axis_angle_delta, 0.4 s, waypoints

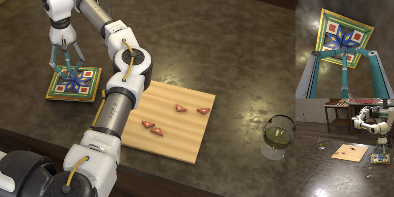R 617 163 867, 0 0 -100, -12 99 0, 15, tips 0 -12 200, 13 8 199, -13 7 199. Base. Camera -238 -502 1820, 64 28 -72, 40 -92 0

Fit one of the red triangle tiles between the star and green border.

position: -0.8 0.9 0.0; rotation: 0.01 0.01 1.00 8.4; gripper: 0.6; thumb: 0.0 0.6 -0.1; index: -0.6 -0.3 -0.1; middle: 0.6 -0.3 -0.1
base: 0.0 0.0 0.0
